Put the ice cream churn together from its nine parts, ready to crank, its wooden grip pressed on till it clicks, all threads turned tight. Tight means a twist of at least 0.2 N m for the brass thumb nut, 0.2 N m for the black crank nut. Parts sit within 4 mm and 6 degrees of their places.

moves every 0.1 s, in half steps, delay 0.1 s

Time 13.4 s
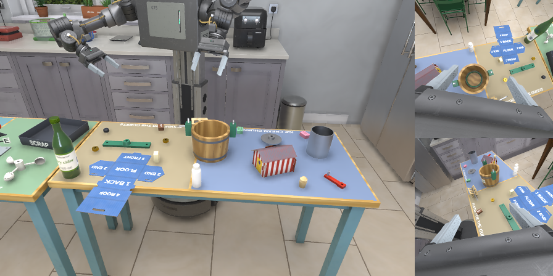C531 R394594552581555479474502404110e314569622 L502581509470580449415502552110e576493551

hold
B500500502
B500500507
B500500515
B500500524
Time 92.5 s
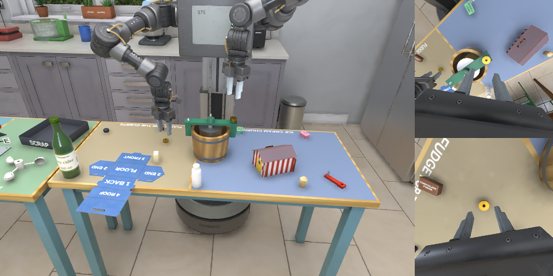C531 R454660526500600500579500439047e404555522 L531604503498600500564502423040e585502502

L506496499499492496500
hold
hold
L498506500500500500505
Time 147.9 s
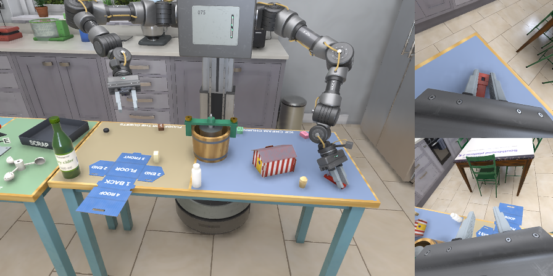C531 R435601462525557422405500469041e371534552 L635670446537573443416500446023e635569518

L473446510500520500500
L454430515500532500500e551450528
L435420522500546500500e558444537
L421418527500554500500e563456551
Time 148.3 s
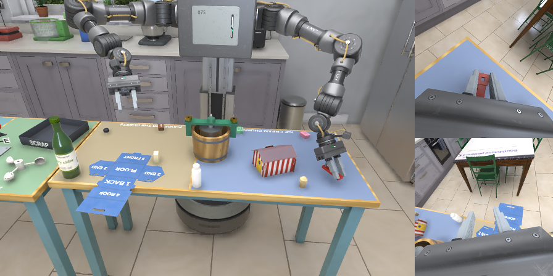C531 R435600462525557422405500469041e371534552 L627658449525573437407500463023e644559522

L412424532500560500500
L408426533500560502500
L400432536500562502500
L397438538500562502500
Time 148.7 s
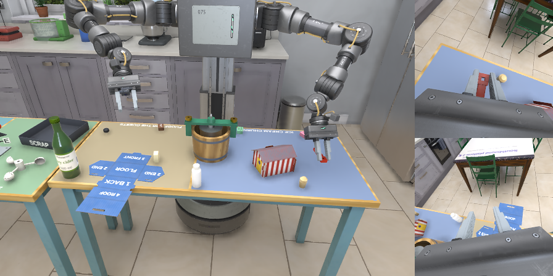C531 R435600462525557422405500469041e371534552 L606642456494573432400500509023e653552531

L393444543500562500500
L394448545500562500500
L392452547500560500500e502474498
L390456548500562502500e492474487
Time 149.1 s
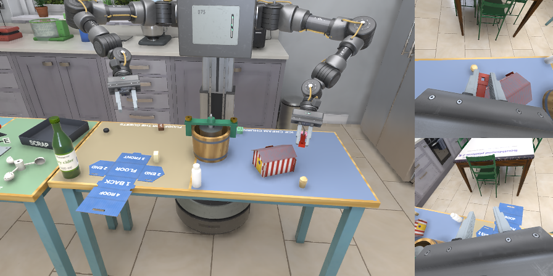C531 R435600462525557422405500469041e371534552 L588633464471573438410501544023e655547533

L390460548500562502500
L390464550500560500500
L389468552500560500500
L389472554502560500500
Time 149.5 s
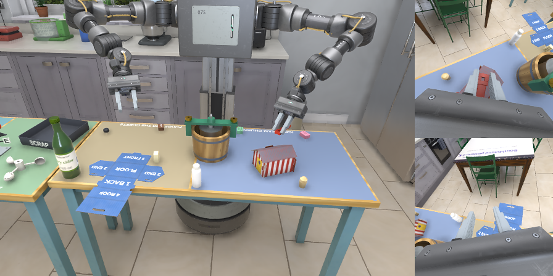C531 R435600462525557422405500469041e371534552 L565626474448573456436501577023e652543528

L391474554502560500500e455480448
L391476555500560500500e442478442
L390480558500562500500e436478439
L392484557502560500500e423484437
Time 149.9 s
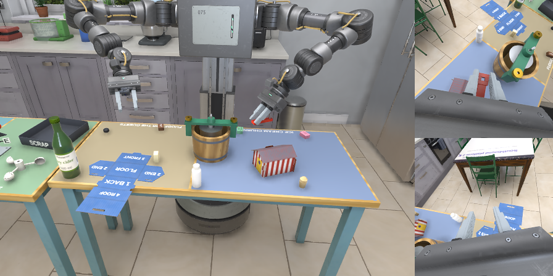C531 R435600462525557422405500469041e371534552 L541621487434573485478500598023e641540517

L393486555502560500500e415484436
L395490555500558500500e410490439
L403492552500556502500e406492446
L414498548500550500500e410496453
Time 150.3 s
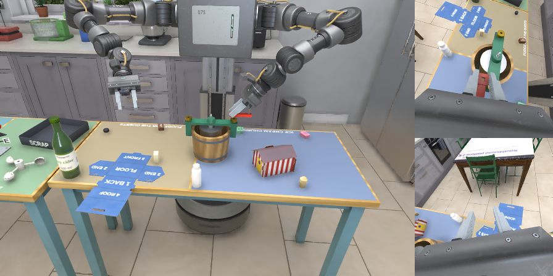C531 R435600462525557422405500469041e371534552 L522619496432573509513500599023e623537505

L437498536500536500500e428492467
L459498523500524500500
L481498511
hold
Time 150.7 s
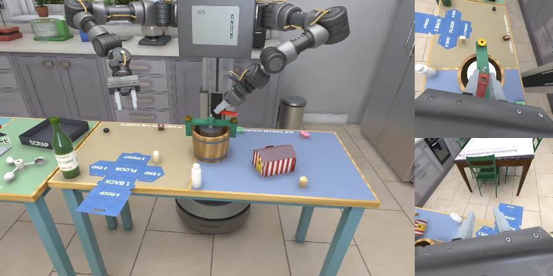C531 R435601462525557422405500469041e371534552 L513619501436573522532500595023e612536500

hold
hold
hold
hold
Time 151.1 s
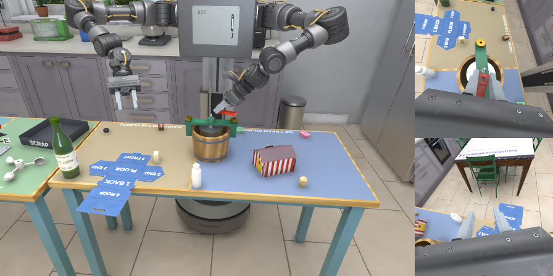C531 R435600462525557422405500469041e371534552 L513619502435573522532500595023e612536500

L492500503
L485500506
L473502510
L468504513
